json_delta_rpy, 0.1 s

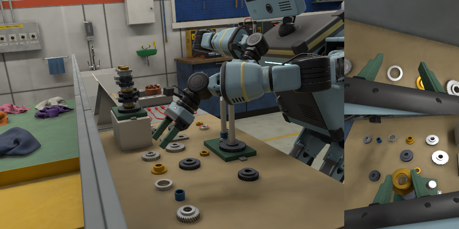R 434 89 254, 68 20 -70, 29 -96 1, 37. L 759 231 160, 71 -1 -71, 0 -100 1, 74. Base. Camera 969 1089 475, -28 -92 -26, -95 31 -8

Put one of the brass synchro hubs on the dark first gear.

{"right": {"grip": 0.22}, "left": {"position": {"x": -0.4, "y": 0.0, "z": -21.6}}}
